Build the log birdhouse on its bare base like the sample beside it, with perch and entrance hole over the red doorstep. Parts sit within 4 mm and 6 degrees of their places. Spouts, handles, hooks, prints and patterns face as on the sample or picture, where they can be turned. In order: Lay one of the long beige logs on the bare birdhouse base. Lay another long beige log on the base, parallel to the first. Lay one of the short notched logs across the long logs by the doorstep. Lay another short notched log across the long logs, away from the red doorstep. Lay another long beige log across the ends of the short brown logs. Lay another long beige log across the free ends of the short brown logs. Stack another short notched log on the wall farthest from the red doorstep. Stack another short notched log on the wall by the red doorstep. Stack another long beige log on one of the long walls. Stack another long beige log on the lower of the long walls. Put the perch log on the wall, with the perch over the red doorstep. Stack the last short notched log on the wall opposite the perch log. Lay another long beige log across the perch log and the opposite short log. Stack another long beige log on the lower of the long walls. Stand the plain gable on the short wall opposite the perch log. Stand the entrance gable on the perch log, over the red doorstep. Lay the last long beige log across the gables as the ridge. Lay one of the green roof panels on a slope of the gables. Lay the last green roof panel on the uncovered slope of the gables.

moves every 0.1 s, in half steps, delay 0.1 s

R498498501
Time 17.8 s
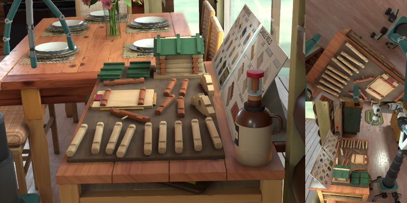C521 R428584565500600500488500599175t500404700i583548700m417548700e347510529

B501501505
B505503519
B510506537
B514508551
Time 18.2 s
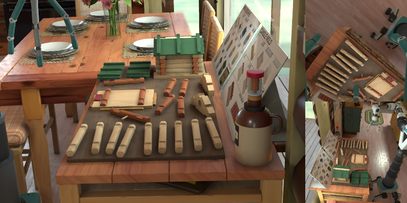C521 R436584571500600501482500598175t500404700i583548700m417548700e357510531

B516510559
R502496507 B516510560
R498496505 B514509554
B511507542
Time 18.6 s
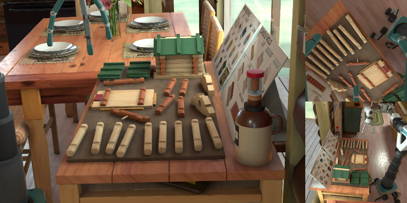C521 R459584595500600500465500594175t500404700i583548700m417548700e389511541

B507504526
hold
hold
hold
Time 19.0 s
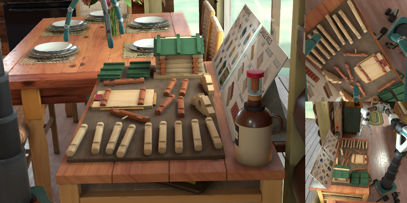C521 R464584601500600500461500592175t500404700i583548700m417548700e396510544

hold
hold
hold
hold
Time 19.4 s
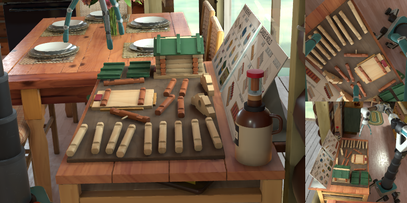C521 R464584601500600500461500592175t500404700i583548700m417548700e396510544

hold
hold
hold
R496502502
R496512502e492490502
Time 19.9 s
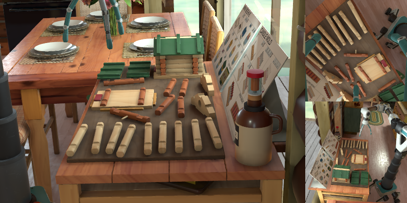C521 R464584601500600500461500592175t500404700i583548700m417548700e396510544

R497526501e491492504
R499540502e494504506
R499552502e494516506
R499564502e496522507
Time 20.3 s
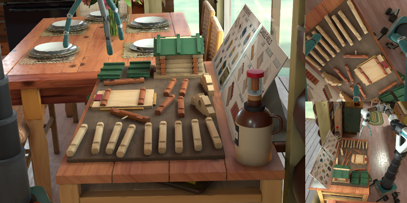C521 R464590601500600500461500592175t500404700i583548700m417548700e396511545

R499568502e496524507
R498566503e497528508
R498560503e497532505
R498554503e497530505
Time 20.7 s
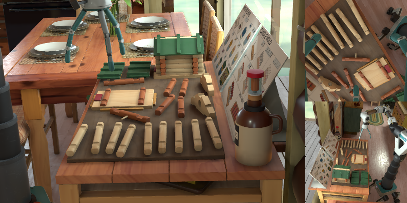C521 R464602601500600500461500592175t500404700i583548700m417548700e396516546

R497548501e497528505
R497542501e497524505
R499538502e497522505
R498540503e497522508
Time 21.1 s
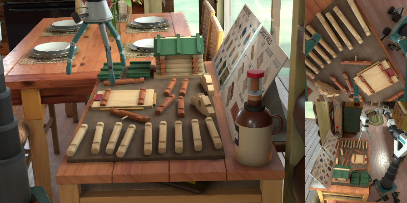C521 R464610601500600500461500592175t500404700i583548700m417548700e395520547

R498544503e499524509
R498548503e499524509
R497544501e498524511
R497544501e498522511
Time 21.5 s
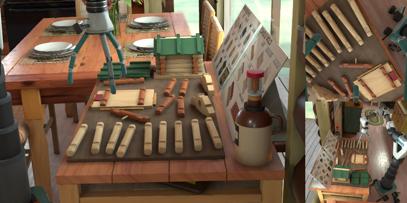C521 R464617601500600500461500592175t500404700i583548700m417548700e396524548

R496542502e498520511
R498542503e500516512
R499540502e499514513
R499538502e498510518
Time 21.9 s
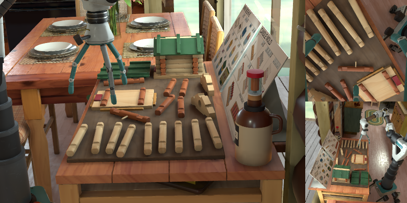C521 R464625601500600500461500592175t500404700i583548700m417548700e396527550

R497528501e493506519
R496516502e494496517
Re495492511
hold
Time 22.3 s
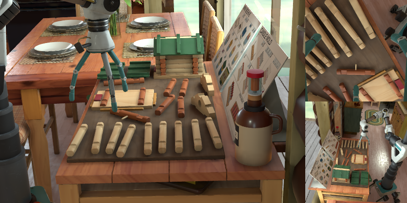C521 R464629601500600500461500592175t500404700i583548700m417548700e395527553

hold
hold
R496494500500492500500t500501500i499499500m501499500
R493490496500482500500t500507500i494497500m506497500
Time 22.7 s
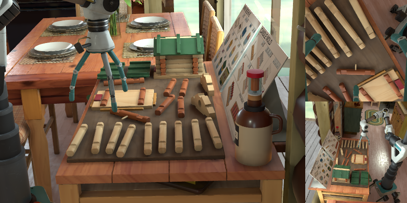C521 R464629601500600500460500592175t500404700i583548700m417548700e395526553

R487486490500470500500t500512500i490494500m510494500
R481486486500462500500t500511500i490495500m510495500
R473490479500458500500t500511500i491495500m509495500
R469492471500456500500t500511500i490495500m510495500
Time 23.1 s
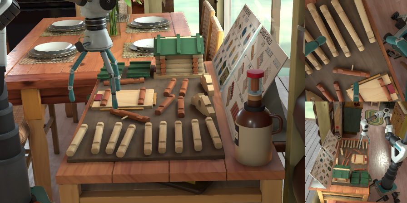C521 R462627598500600500443500582151t500418700i571541700m429541700e390525553

R463496465500454500500t500511500i491494500m509494500
R461498464500454500500t500511500i491494500m509494500
R459498463500454500500t500511500i491494500m509494500
R459500463500454500500t500511500i490495500m510495500
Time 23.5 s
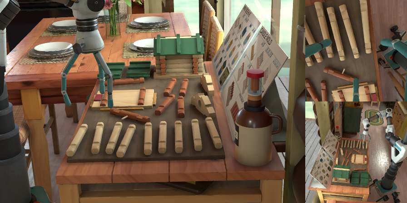C521 R456627592500600500424500564123t500433700i559534700m441534700e381524553

R459504463500454500500t500511500i490495500m510495500
R459514463500454500500t500511500i490495500m510495500
R461530464500454500500t500511500i490494500m510494500
R463544465498454499500t500511500i490494500m510494500e463522496
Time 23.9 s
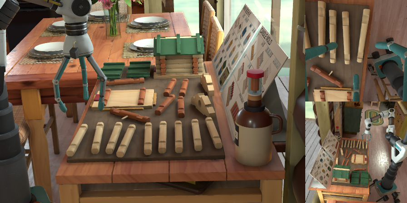C521 R449629586500600501409500542095t500447700i547527700m453527700e372525553

R467554470498454499500t500512500i490494500m510494500e474526493
R473556476500456500500t500512500i490494500m510494500e486528492
R480550483500460500500t500512500i490494500m510494500
R487538490500468500500t500512500i489494500m510494500
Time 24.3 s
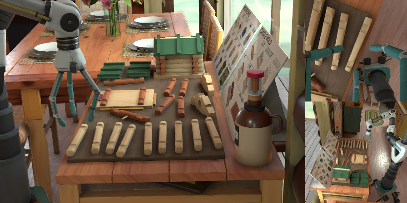C521 R445638581500600501402500518066t500462700i535520700m465520700e368529552

R493522496498480499500t500506500i491495500m509495500
Rt500505500i495497500m505497500
Rt500503499i497498499m503498499
Rt500502500i499499500m501499500
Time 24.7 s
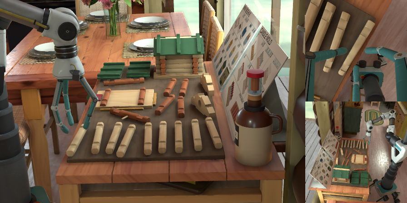C521 R444641580500600500400500509047t500470700i526515700m474515700e368530552

hold
Rt500499500
hold
hold
R498496503
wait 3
R499512502501498503500
R501528503
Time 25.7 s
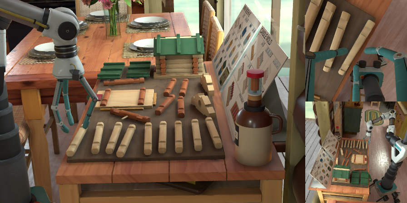C521 R444641581500600500400500509046t500470699i526515700m474515700e368530552

R502540501
R502542501
R499534502
R498526503
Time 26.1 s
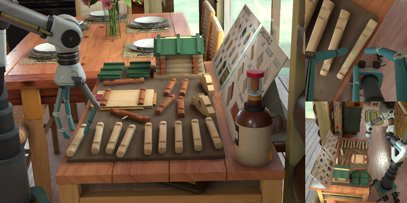C521 R444647581499600500400499508046t500470699i526515700m474515700e372531551

hold
hold
R499500502
hold
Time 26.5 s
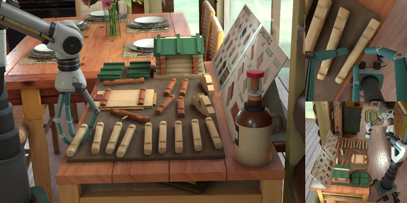C521 R444650581499600500400499508046t500470699i526515700m474515700e373532550

hold
Rt500503502i496498500m505497500
hold
Ri496498500m504498500
Rt500505501
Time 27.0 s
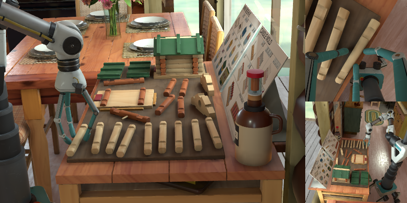C521 R444650581499600500400499508038t500473701i522513700m479512700e373532550

Rt500506500
Rt500506500
Rt500507499
Rt500507499
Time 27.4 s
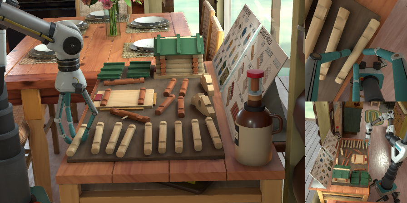C521 R444650581499600500400499508033t500480701i521512700m479512700e373532550

Rt500507499
Rt500507499
Rt500507499i500497499m500498499
Rt500508498i500495498m500496498
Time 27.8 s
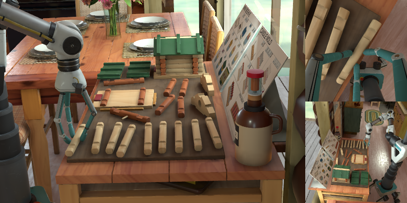C521 R444650581499600500400499508032t500484701i521514700m479514700e373532550

Rt500509497i500494498m500494498
Rt500510497i501492499m499492499
R499490502i500492500m500492500
R499478502
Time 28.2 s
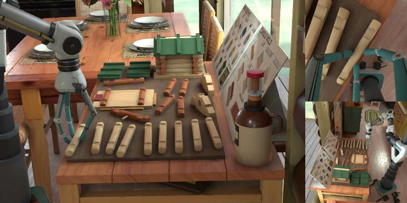C521 R444650581499600500400499508031t500484701i522513699m479513699e373532550

R500462504500494500500e482498503
R501446510498484499500e479498503
R506444518498472499500
R510452530500462500500
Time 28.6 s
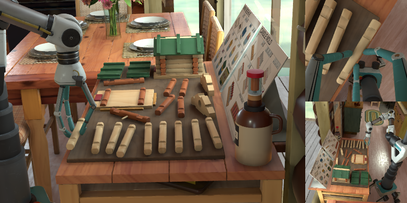C521 R445643582500600500400500501031t500484701i522513700m479513699e370531551

R516468543500454500500
R522482556500452500500
R528490569500450500500
R533496579500450500500
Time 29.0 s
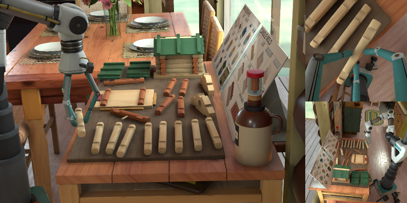C521 R448639590500600500403500475031t500484701i522513700m479513699e376533550

R537498589500450500500
R540498595500450500500
R540498598500450500500
R539498600501452498500e608568497
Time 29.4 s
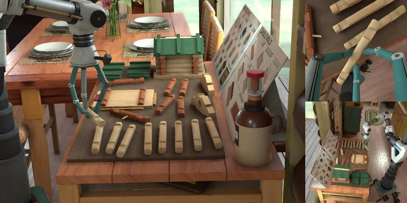C521 R455639604499600499415499448031t500484701i522513700m479513699e392539548

R539498600501452498500
R539496600501450498500
R539496600500450500500
R540498598500450500500
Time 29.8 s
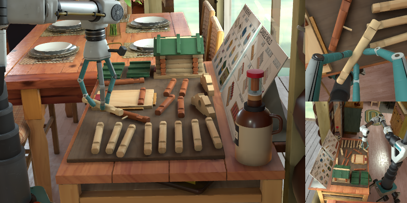C521 R461639621500600499433500426031t500484701i522513700m479513699e412553549

R540498598500452500500
R539498597501450498500
R535496592501450498500
R531496583501450498500
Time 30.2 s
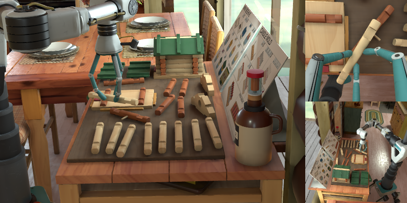C521 R468639636500600500456500410031t500484701i522513700m479513699e431568556

R525500570500450500500
R521506558500452500500
R516510543500454500500
R510512530501460498500
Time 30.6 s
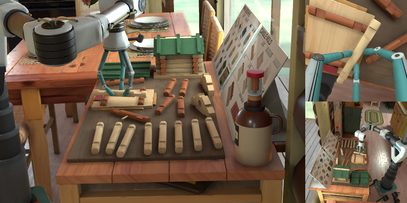C521 R473640647500600500483500401031t500484701i522513700m479513699e442577565

R504510519501470498500
hold
hold
hold
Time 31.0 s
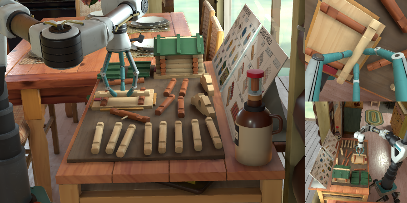C521 R474642649500600500496500400031t500484701i522513700m479513699e443579566

R497498501
hold
hold
hold
R496496500
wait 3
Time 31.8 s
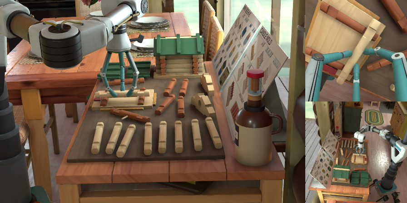C521 R473641649500600500496500400031t500484701i522513700m479513699e443579566

hold
R496506502497500501500
R494514501
R494522501499500502500
R497522501
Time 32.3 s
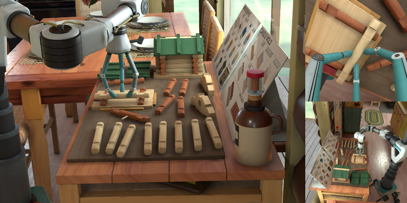C521 R473644649500600499496499400031t500484701i522513700m479513699e443580566

R497518501
R497514501
hold
hold
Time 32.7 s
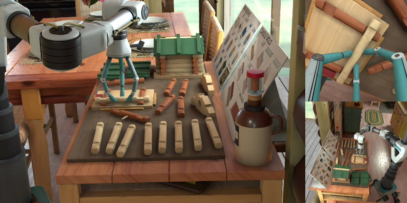C521 R473647648499600500496500400031t500484701i521513700m479513699e443580566

hold
R499500502t500506499i500499500m500499500
Rt500502500i500499500m500499500
Rt500499500i501500500m499500500
Rt500499500i502500500m499500500
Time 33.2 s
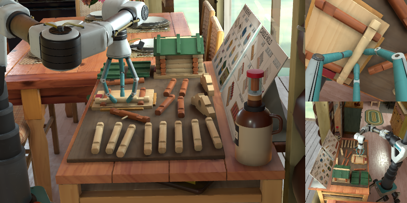C521 R473647648499600500496500400032t500484702i521514700m479514700e443580566

Rt500498500i503500500m498500500
Rt500498500i503501500m497501500
R496498502t500493499i506502500m494502500
Rt500485498i510505500m490505500
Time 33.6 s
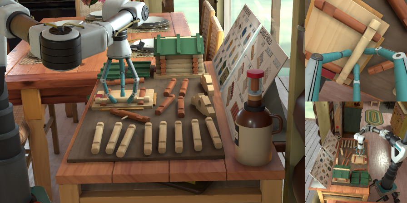C521 R473647648499600500496500400039t500480702i525515700m476515700e443580566

Rm491504500
Rt500492499i504502500m495502500
Ri499500500m500499500
R497496501t500501500i497498500m503498500
R497492501i496498500m504498500
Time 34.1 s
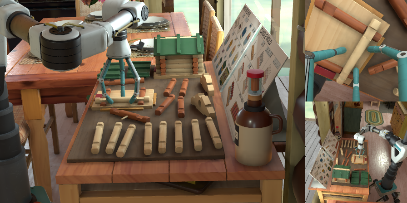C521 R473647648499600500496500400058t500467700i531518700m468518700e443580566

R497482501
R497472501m502499500
R500460500500506500500
R503454495500512500500
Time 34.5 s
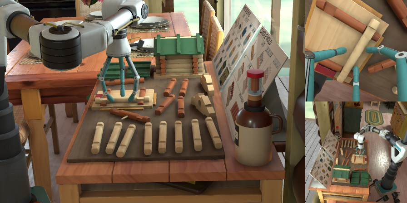C521 R473644648499600500496500400053t500468700i528517700m471516700e443579566

R507460485500526500500
R513470475500536500500
R523482460498544499500
R531492446498548499500
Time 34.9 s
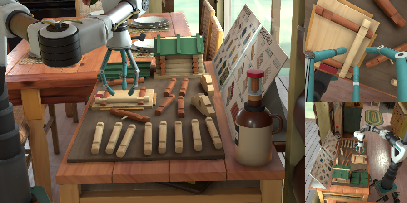C521 R475638645499600500481500402052t500468700i528517700m472516700e441577564

R541496431500550500500
R550496420500550500500
R556496410500550500500
R559496405498550499500
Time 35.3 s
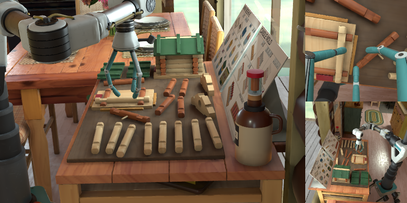C521 R482638634499600500454500411052t500468700i528517700m472516700e435571559

R560496400499550497500
R560496400499548497500
R560496400499548497500
R561498402498548499500
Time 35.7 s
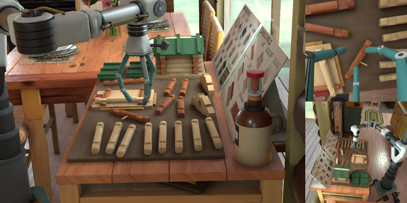C521 R492638618499600500431500427052t500468700i528517700m472516700e429566555

R562496400498550499500
R561496402498550499500
R560496400499550497500
R557496404499550497500
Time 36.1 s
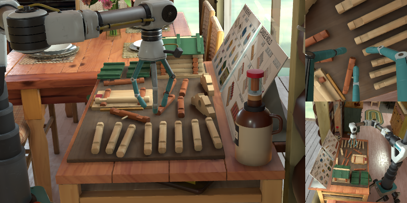C521 R503638601499600500414499450052t500468700i528517700m472516700e427565554

R552496412498548499500
R546498423498548499500
R539504437498548499500
R529508450498548499500
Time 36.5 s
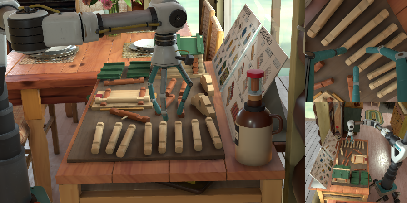C521 R512638586499600500403500476052t500468700i528517700m472516700e429566555

R520510463498544499500
R513510475498536499500
R506506487498524499500
hold
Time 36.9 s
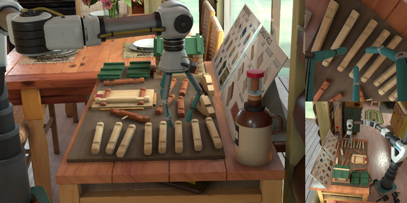C521 R516640580500600500400500500052t500468700i528517700m472516700e430567556

hold
hold
hold
hold
hold
